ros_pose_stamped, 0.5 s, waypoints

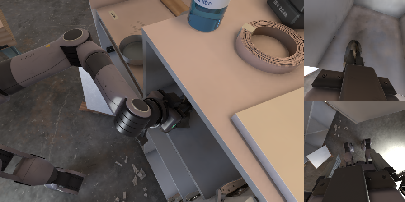R 341 6 1018, 0 0 -100, 0 -100 0, 94. L 558 449 947, 45 65 -61, 81 -58 -1, 8. Camera 536 178 1400, -13 49 -86, 95 31 4
right_pose: {position: {x: 0.3413, y: 0.0062, z: 1.0180}, orientation: {x: -1.000, y: 0.000, z: 0.000, w: 0.001}}
right_gripper: {position: 0.0940}
left_pose: {position: {x: 0.5578, y: 0.4493, z: 0.9470}, orientation: {x: -0.800, y: -0.409, z: -0.388, w: 0.205}}
left_gripper: {position: 0.0082}

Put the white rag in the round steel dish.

right_pose: {position: {x: 0.3411, y: 0.0062, z: 1.0179}, orientation: {x: -1.000, y: 0.000, z: 0.000, w: 0.001}}
left_pose: {position: {x: 0.4270, y: 0.4195, z: 0.9652}, orientation: {x: -0.881, y: -0.289, z: -0.355, w: 0.117}}
left_gripper: {position: 0.0040}
